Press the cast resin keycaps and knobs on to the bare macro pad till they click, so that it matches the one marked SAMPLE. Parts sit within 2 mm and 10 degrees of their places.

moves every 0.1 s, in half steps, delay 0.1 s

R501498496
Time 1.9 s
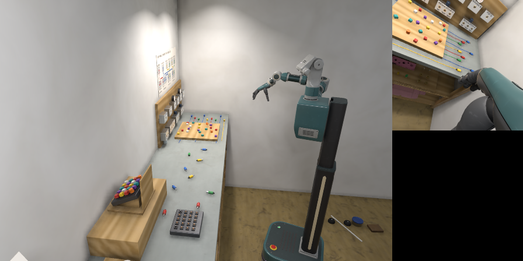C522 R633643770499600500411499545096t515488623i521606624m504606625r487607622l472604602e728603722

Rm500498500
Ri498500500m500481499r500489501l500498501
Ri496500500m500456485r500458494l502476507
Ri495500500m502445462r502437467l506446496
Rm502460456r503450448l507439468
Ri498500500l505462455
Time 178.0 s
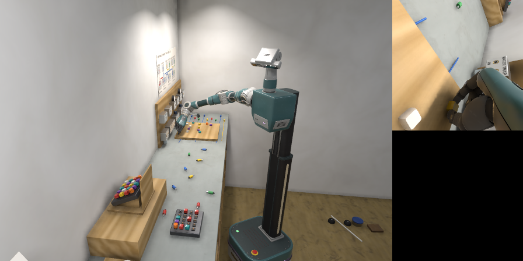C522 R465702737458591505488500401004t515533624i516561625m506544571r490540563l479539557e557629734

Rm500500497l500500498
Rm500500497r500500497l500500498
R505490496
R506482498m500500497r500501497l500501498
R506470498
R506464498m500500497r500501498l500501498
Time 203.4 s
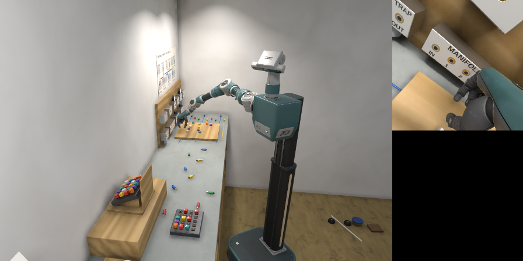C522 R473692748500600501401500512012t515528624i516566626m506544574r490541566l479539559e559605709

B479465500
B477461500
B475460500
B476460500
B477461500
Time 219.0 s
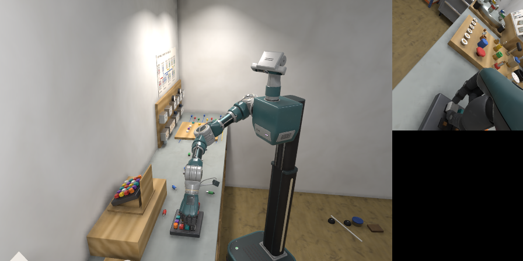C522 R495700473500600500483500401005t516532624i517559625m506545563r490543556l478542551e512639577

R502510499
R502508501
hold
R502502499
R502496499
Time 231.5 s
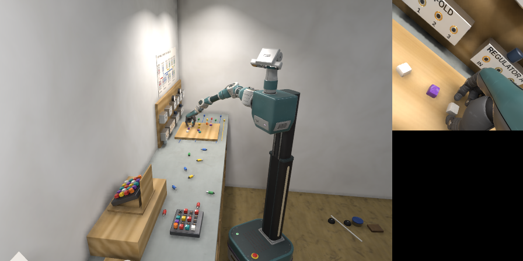C522 R488702775496600501401496510014t515526624i515567626m507543574r490541565l478539559e574616734

Rt500504500i500494500
Rt500504500i500494500
Rt500504500i501494500
R503496495t500501500i500498500
R503490495t500504499i501494498m500500499r500500499l501500499
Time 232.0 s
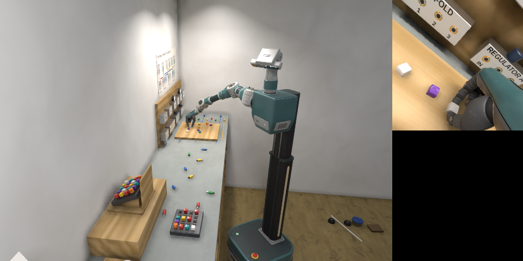C522 R488702775496600501401496510006t515530625i516560626m507543574r490541565l478539559e574616734

R503482495t501506498i501493497m500500497r500500497l501500497
R503472495t501508498i501492498
R503466495m500500497r500500497l500500497
R503474497m500500497r500500497
Rm500500497l500501498
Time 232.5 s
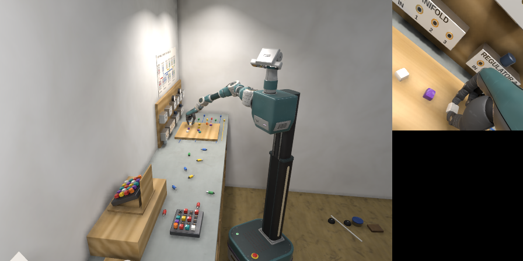C522 R488696775496600501401496510005t515531624i516559626m507544571r490541562l479539556e576613734

R501496496
Rm500500497r500501498l500501499
R500494494
R502480485
R501464473501502502500
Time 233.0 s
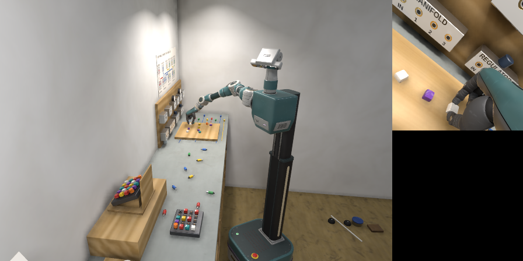C522 R488695775496600501401496510006t515531624i516559626m507544566r490541559l478540554e577612734

R497454445
R493454415501502502500
R491464394501500502500
R490476391501500504500
R493486408
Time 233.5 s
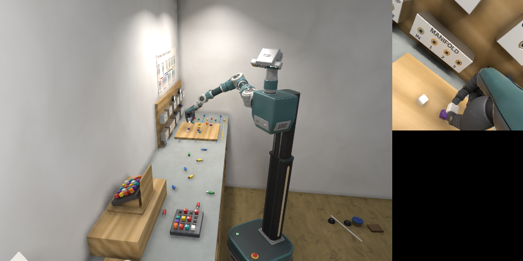C522 R486685757494600502401494511006t515531624i516559626m507544566r490542559l478540554e582599734

R497494428e479460491
R498498440498502501500e481474493
R498500440e484482494
R498500434499502502500e502506501
R498498426e519532509
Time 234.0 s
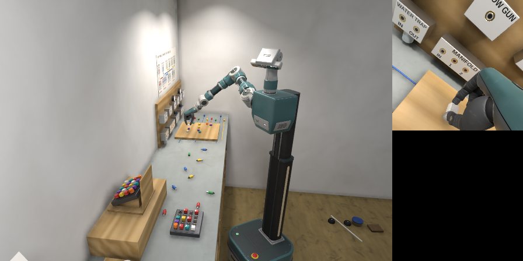C522 R485684739493600502401493511006t515531624i516559626m507544566r490542559l478540554e577587732

R498496424501500504500e519534509
R498498418503500503500
R497502399
R498500387501502504500
R499500384
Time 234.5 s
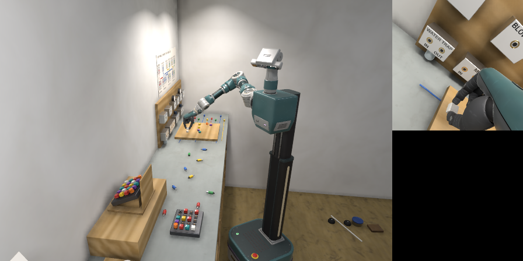C522 R484684717490600502401490512006t515531624i516559626m507544566r490542559l478540554e581596734

R499498384501500504500
R501500384501500504500
R503500383499500504500
R503500383
R505500384501500504500
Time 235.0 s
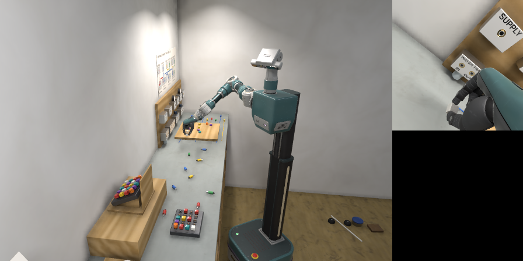C522 R483684687487599502402487512006t515531624i516559626m507544566r490542559l478540554e571604734

R505500384
R507500384501502504500
R507500384
R507500384501500504500
R508500386e396524431
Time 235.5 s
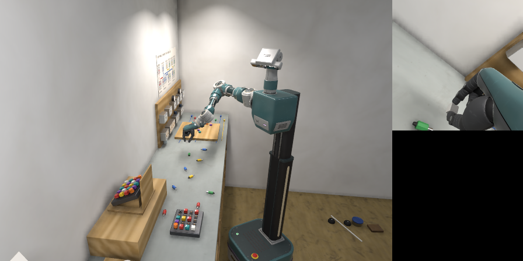C522 R484684657484599503402484513006t515531624i516559626m507544566r490542559l478540554e547611725

R510500385501500504500
R510496385
R512500385501502502500
R510500385501502504500
R512500385e429522387
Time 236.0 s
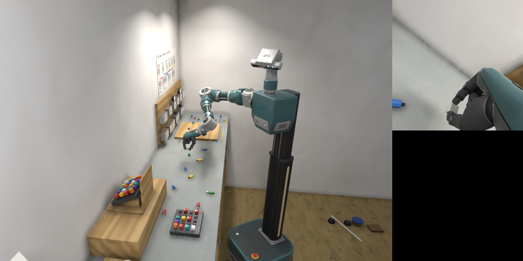C522 R485684626481598504403481514006t515531624i516559626m507544566r490542559l478540554e521618703

R512500385501500504500e438514382
R510498385499500504500e450510379
R510500385501500504500e461514382
R510498385501500504500e474520383
R510500385499500504500e484522384
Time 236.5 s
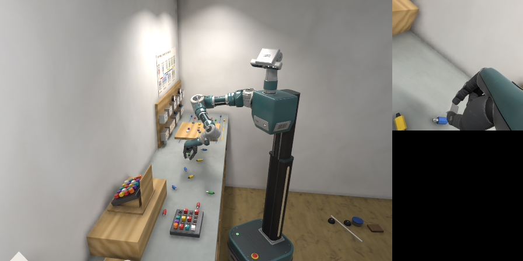C522 R487685596478597505404478514006t515531624i516559626m507544566r490542559l478540554e506623672

R512500387499500504500e493520386
R510500387501500504500e499512386
R510498385501500504500e509512383
R509498383e516510387
R510500385499500504500e524510392
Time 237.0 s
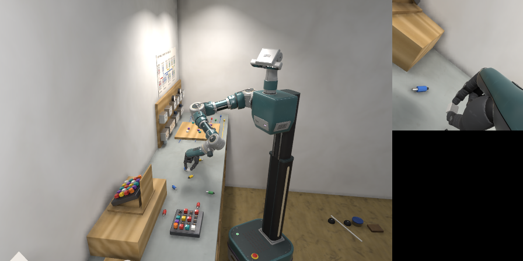C522 R489685566475597506404475514006t515531624i516559626m507544566r490542559l478540554e504627641

R508502386e531508394
R508506386499502504500e541510393
R506510386499500504500e552526396
R507514396499500504500e558538411
R506520415499500504500e558534424
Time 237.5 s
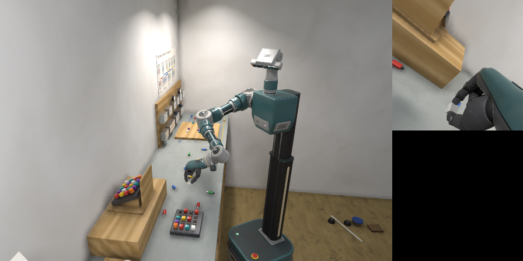C522 R490687536473596507405472515006t515531624i516559626m507544566r490542559l478540554e513630613

R502520441e545522446
R502520468e531520469
R499514488e517518485
R499506498
hold
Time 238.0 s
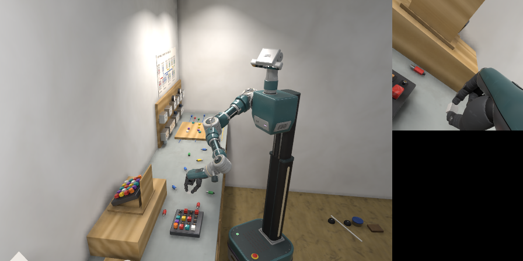C522 R490692525472596507406471515006t515531624i516559626m507544566r490542559l478540554e524637600

hold
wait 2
R501500504
R502500506
hold
R501500502
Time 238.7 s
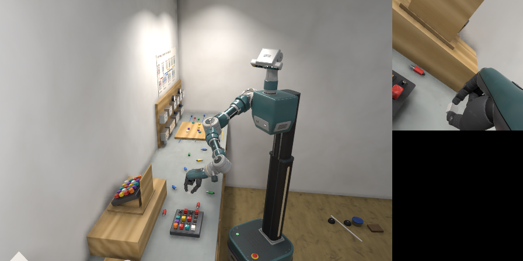C522 R490692526471596506406471515006t515531624i516559626m507544566r490542559l478540554e523637601

hold
hold
B501502500
B506509500
B513521500
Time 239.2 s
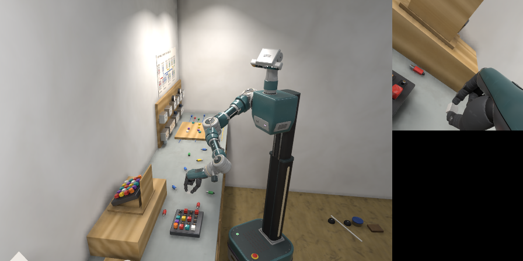C522 R490692526471596506406471515006t515531624i516559626m507544566r490542559l478540554e523637601

B521534500
B527544500
B531550500
B532552500
B531550500
